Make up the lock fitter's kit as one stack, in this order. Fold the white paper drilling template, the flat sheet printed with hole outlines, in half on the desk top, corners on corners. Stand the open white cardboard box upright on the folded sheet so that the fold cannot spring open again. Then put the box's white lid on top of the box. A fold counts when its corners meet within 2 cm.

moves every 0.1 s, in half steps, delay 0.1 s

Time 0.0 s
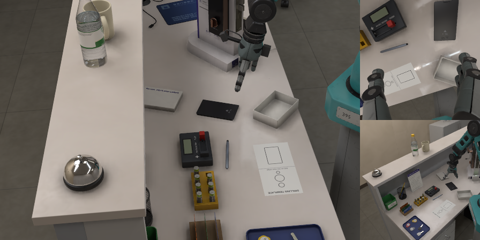C540 R533737585479598499530508595106t500436622i519562623m500562623r481562623

hold
R507512483500496497500t500503500i500496500m500496500r500496500
R518530460500490494500t500507500i500493500m500493500r500493500
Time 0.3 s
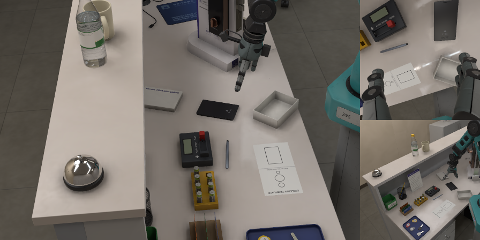C540 R533738584479598499530508595106t500436622i519562623m500562623r481562623

R529548435501484492500t500510500i500490500m500490500r500490500
R537564418501480489500t500511499i500490499m500490499r500490499
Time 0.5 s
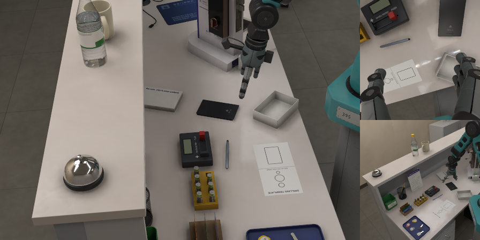C540 R535742578482598498526507596101t500441622i519557624m500557624r481557624

R543570410501478486500t500509499i500490499m500490499r500490499
R544572407504476486500t500508500i500496500m500496500r500496500
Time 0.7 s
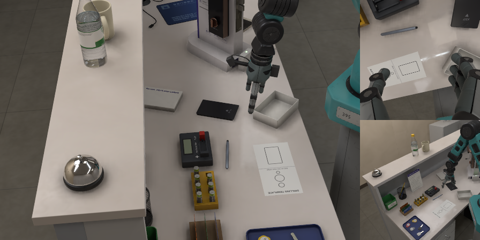C540 R540750569487599497518505598088t500447622i519550623m500550623r481550623

R544570407505476488500t500505500i500496500m500496500r500496500
R542568408505476488500t500502502i500495501m500495501r500495501
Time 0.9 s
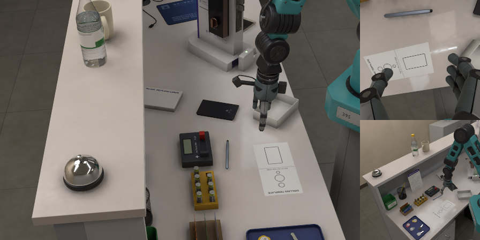C540 R545758558492600498509502600081t500451622i519547623m500547623r481547623

R535560422504480489500t500496500i500498500m500498500r500498500
R526546441503486492500t500499499
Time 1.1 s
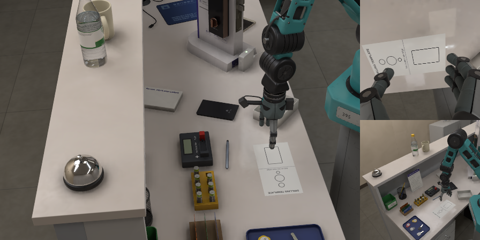C540 R550765548497600500500500600078t500452623i519544623m500544623r481544623

R515526466502492496500t500503499
R507510486t500511500i500495500m500495500r500495500
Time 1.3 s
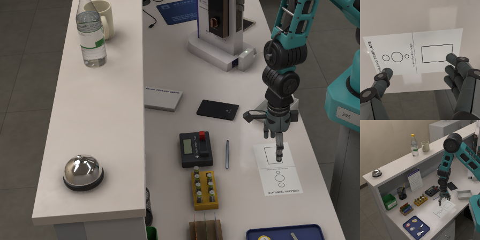C540 R553770542500600501495499600078t500451622i519545623m500545623r481545623

Rt500502500i500500499m500500499r500500499
Rt500500499i500501500m500501500r500501500
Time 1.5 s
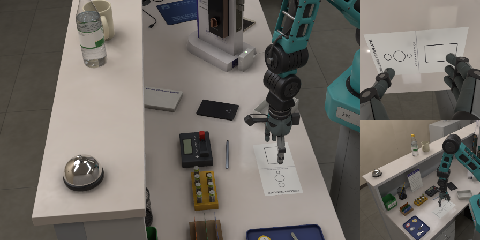C540 R553770542500600501495499600072t500455622i519543623m500543623r481543623

Rt500498499
R499516498
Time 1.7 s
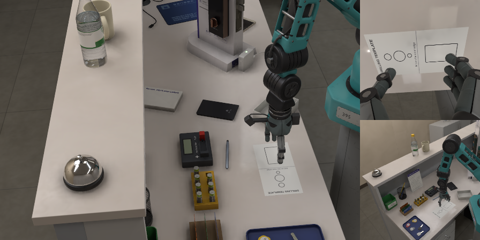C540 R553770542500600501495499600074t500455622i519544623m500544623r481544623

R499542498
R500558497
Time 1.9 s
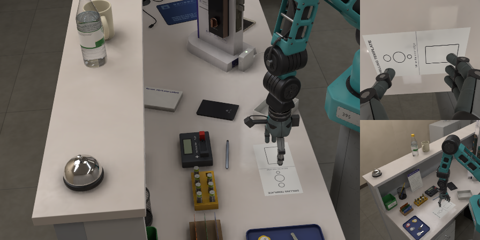C540 R553773542500600501495499600076t500454622i519545623m500545623r481545623

R500560497
R499548498
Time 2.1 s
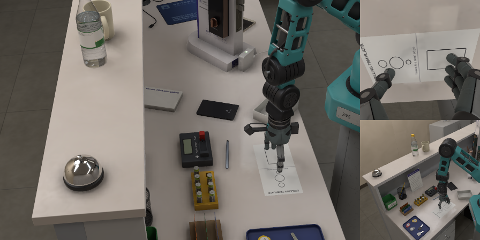C540 R553780541500600501495499600076t500454621i519545623m500545623r481545623

R500530500
R500514500
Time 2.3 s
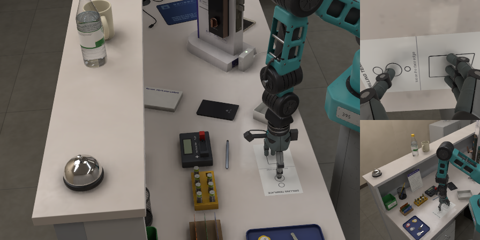C540 R553785541500600501495499600076t500454621i519545623m500545623r481545623

hold
hold
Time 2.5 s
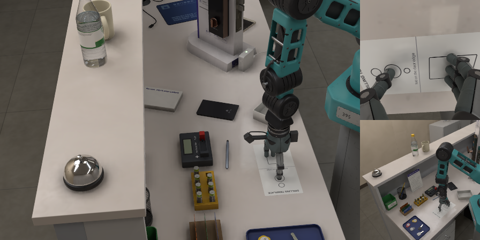C540 R553785541500600501495499600076t500454621i519545623m500545623r481545623

hold
Rt500504500i500498500m500498500r500498500
Rt500507500i500494500m500494500r500494500
Ri500491500m500491500r500491500
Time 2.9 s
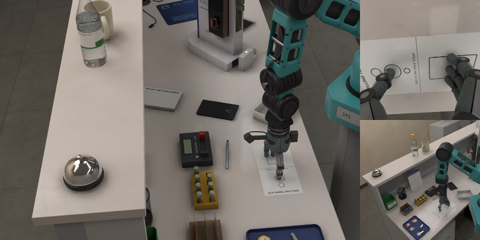C540 R553785541500600501495499600076t500454621i519545623m500545623r481545623

Rt500504501i500495500m500495500r500495500
R501504502502500499500i500495500m500495500r500495500
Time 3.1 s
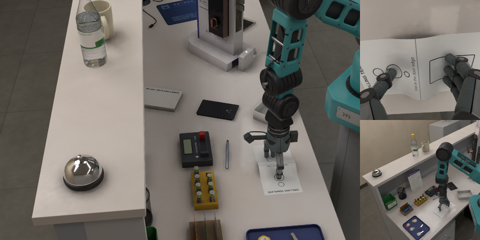C540 R553785541500600501495499600069t500457621i519541623m500541623r481541623

Ri500495500m500495500r500495500
R500504500t500503500
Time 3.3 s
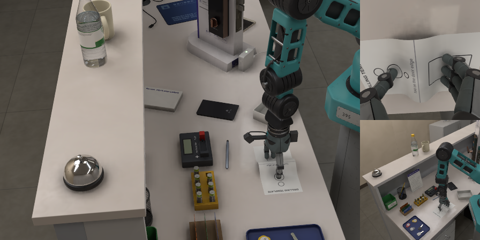C540 R553785541500600501495499600065t500458622i519538623m500538623r481538623

R500504500t500504500
Rt500505500
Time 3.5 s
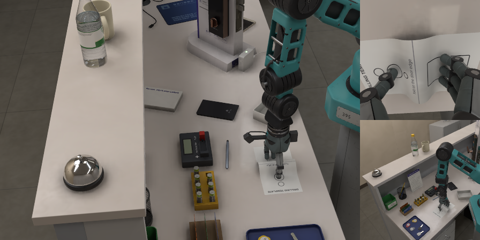C540 R553785541500600501495499600061t500459622i519535623m500535623r481535623

Rt500505500
Rt500504500i500498500m500498500r500498500
Rt500508500i500495500m500495500r500495500
Rt500512500i500493500m500493500r500493500
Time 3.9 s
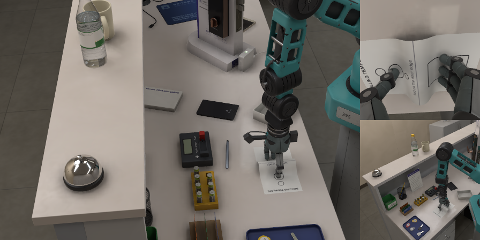C540 R553785541500600501495499600058t500461621i519535623m500534623r481534623

Rt500513499i500493499m500493499r500493499
Ri500494499m500494499r500494499
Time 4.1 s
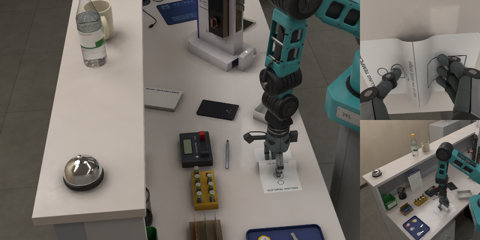C540 R553785541500600501495499600050t500466621i519531623m500530623r481530623

Rt500506500i500495500m500495500r500495500
hold
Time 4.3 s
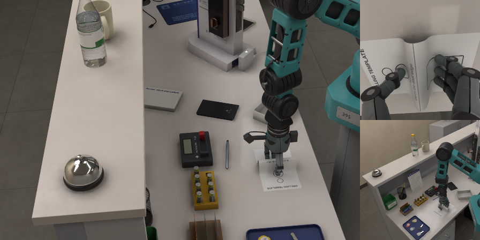C540 R553785541500600501495499600041t500471621i519527622m500527622r481527622

Rt500501501
Ri500498500m500498500r500498500
R501502502t500502500i500498500m500498500r500498500
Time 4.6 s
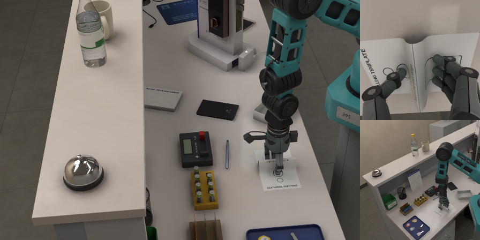C540 R553785541500600501495499600038t500472621i519525623m500525623r481524623

R501492502500500500500t500506500i500496500m500496500r500496500
R501482502498500501500t500510498i500494499m500494499r500494499
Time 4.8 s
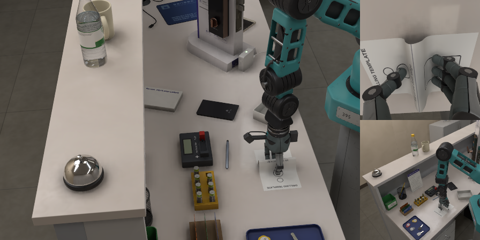C540 R553785541500600501495499600035t500473621i519523623m500523623r481523623

R500476500t500510498i500494499m500494499r500494499
R500474500t500509498i500494499m500494499r500494499
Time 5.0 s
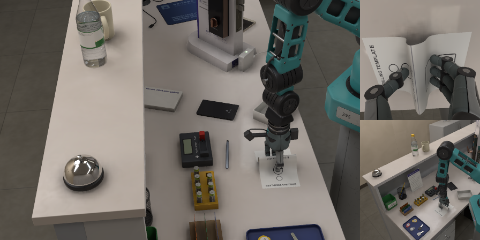C540 R553783541500600500495500600028t500478621i519520622m500520622r481520622

R500472500t500507499i500494500m500494500r500494500
R500474500t500506499i500495500m500495500r500495500
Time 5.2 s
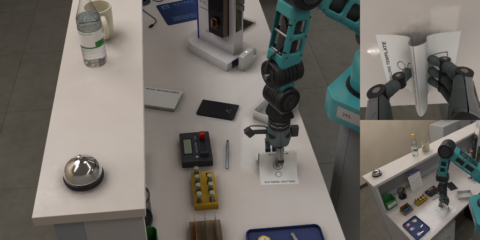C540 R553780541500600500495500600020t500482619i519517622m500517622r481517622

R500474500t500505499i500495500m500495500r500495500
R498474501t500505499i500495499m500495499r500495499
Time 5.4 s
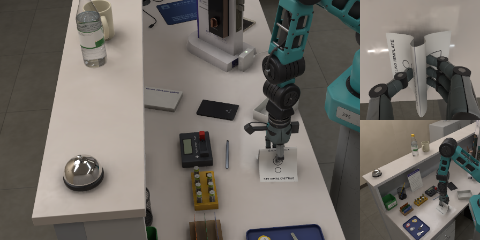C540 R553777541500600500495500600014t500485619i519514622m500514622r481514622

R500474500t500505499r500496499
R500476500i500496499m500496499r500496499
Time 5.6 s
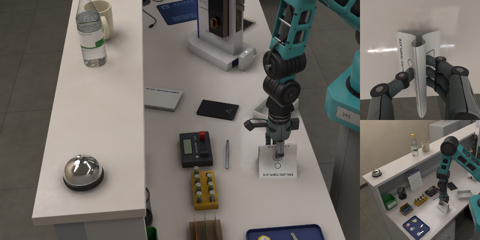C540 R553774541500600500495500600009t500488619i519512621m500511622r481511622

R500478500t500504500i500497500m500497500r500497500
R500480500t500503500i500497500m500497500r500497500
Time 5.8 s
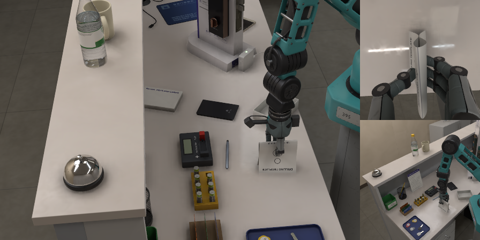C540 R553771541500600500495500600004t500490618i519510621m500510621r481509621

R500484500t500503500i500497500m500497500r500497500
R500486500i500497500m500497500r500497500
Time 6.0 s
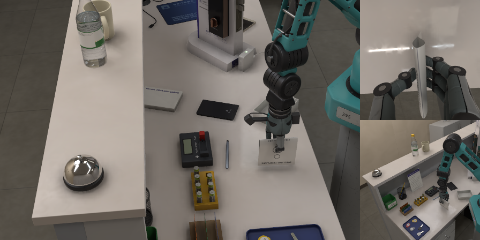C540 R553769541500600500495500600001t500492618i519508621m500508621r481508621

R500490500t500503500i500497500m500497500r500497500
R500494500i500497500m500497500r500497500
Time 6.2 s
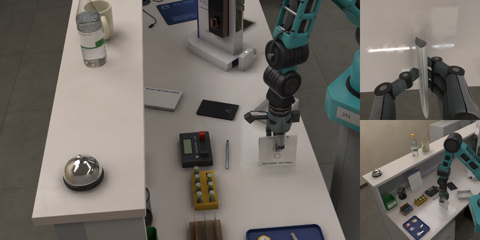C540 R553768541499600500495500600000t500492618i519507621m500507621r481506621

R500496500t500504499i500497500
Rm500496499r500497499
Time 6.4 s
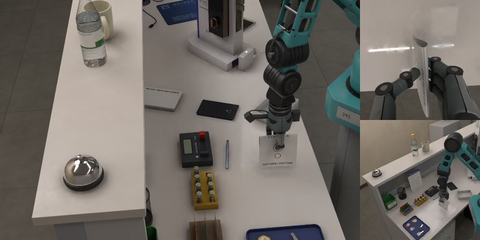C540 R553767541500600500495500600000t500493619i519505621m500507622r481505622

Rt500505498i500497499
Rm500495498r500497499
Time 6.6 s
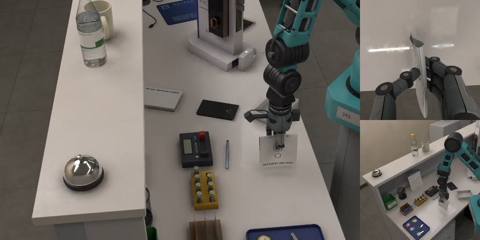C540 R553767541500600500495500600000t500493619i519504621m500507622r481504621

Rm500495499
hold
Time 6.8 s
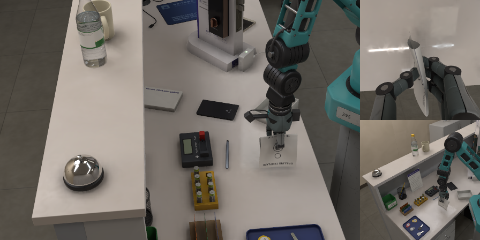C540 R553767541500600500495500600000t500493619i519503621m500507622r481503621

hold
Rt500505498i500498500
R500502500496500498500m500494498
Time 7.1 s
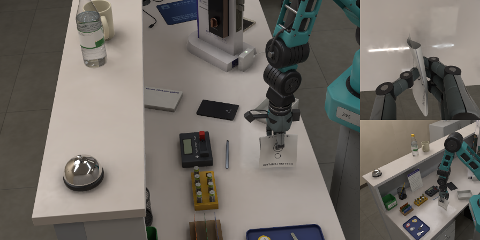C540 R553767541500600500495500600000t500493619i519503621m500507623r481502621

R500506500486500499500
R500512500473500499500t500506498
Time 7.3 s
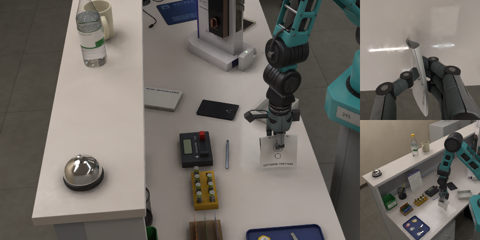C540 R553767541500600499495501600000t500493619i519503621m500507623r481502621

R500518500462500499500r500498500
R502524499458500497500
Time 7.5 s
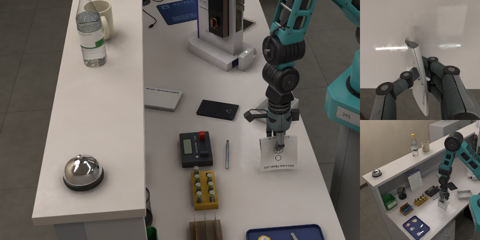C540 R553769541501599486495514599000t500493619i519502621m500507623r481502621

R499526498465500499500
R498526501474502501500i500498499m500493497
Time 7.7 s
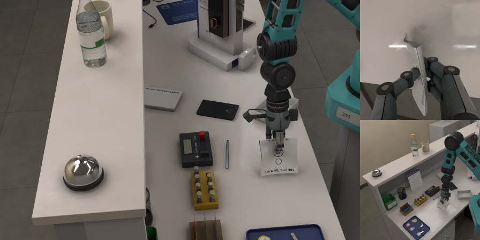C540 R553771541502596474495526596000t500493620i519502621m500507623r481502621

R498516501t500506497
hold
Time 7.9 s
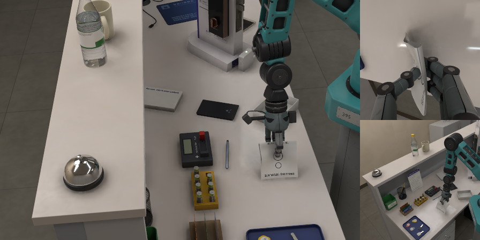C540 R553774541502593464495536593000t500493620i519502621m500507623r481501621

hold
hold
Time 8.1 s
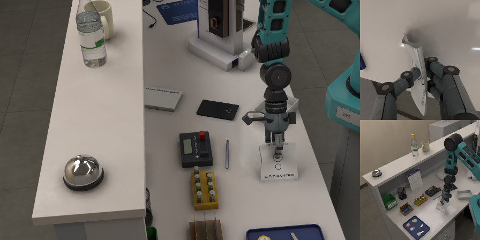C540 R553774541501593463495537593000t500493620i519501621m500507623r481501621

Ri500499500
Rt500499499i500506501m500500499r500506501
Rt500487501i500517502m500512500r500517502
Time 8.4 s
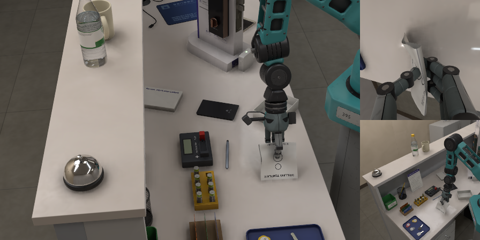C540 R553774541501593463496537593000t500493619i519502621m500507623r481502621

Rt500479502i500519502m500519500r500524502
Ri500518501
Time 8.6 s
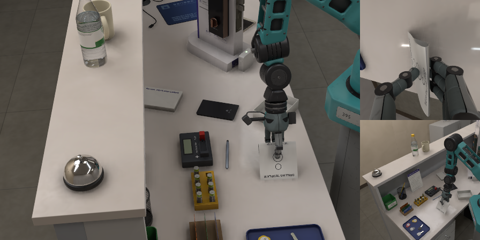C540 R553774541501593463496537593008t500489620i519510622m500512623r481510623

Ri500513500r500513500
Ri500508500m500505500
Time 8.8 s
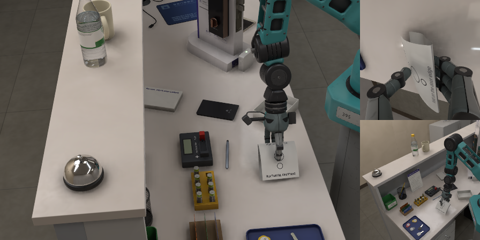C540 R553774541501593463496537593031t500477621i519521623m500523623r481523623

hold
Rt500498500
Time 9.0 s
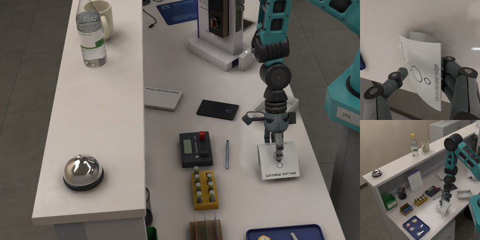C540 R553774541501593463496537593037t500473621i519525623m500526623r481526623

Rm500501500
R501500504
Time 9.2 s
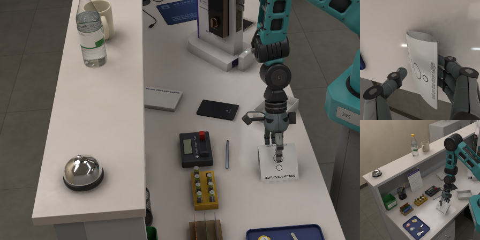C540 R553774541501593463496537593038t500473622i519526623m500526623r481527623

R500500516499498498500
R499498527
